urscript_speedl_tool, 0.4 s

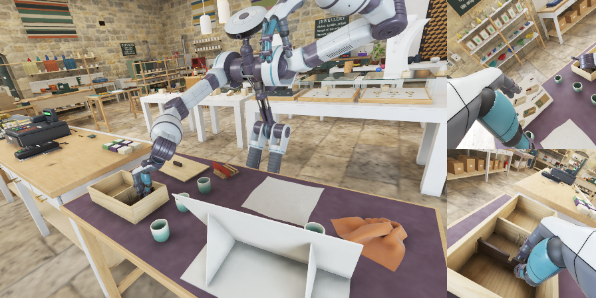R -413 537 849, -12 98 -15, -85 -3 52, 0, tips 22 45 153, 29 66 154, 6 65 154. L 169 23 771, 0 100 0, 68 0 73, 119, tips 21 14 152, 30 -130 154, 6 -130 154. Base. Camera 1421, -4 39 92, 99 11 0

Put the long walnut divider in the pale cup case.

speedl(in_tool([0.000, 0.000, 0.000, 0.00, 0.00, 0.00]), a=5) # right
rq_move(250) # right
set_thumb([-0.006, -0.056, 0.020]) # right
set_index([0.001, 0.036, 0.014]) # right
set_middle([-0.001, 0.023, 0.011]) # right
speedl(in_tool([0.000, 0.000, 0.000, 0.00, 0.00, 0.00]), a=5) # left
rq_move(0) # left
set_thumb([0.000, 0.000, 0.000]) # left
set_index([0.000, 0.000, 0.000]) # left
set_middle([0.000, 0.000, 0.000]) # left
set_base([0.000, 0.000, 0.000])
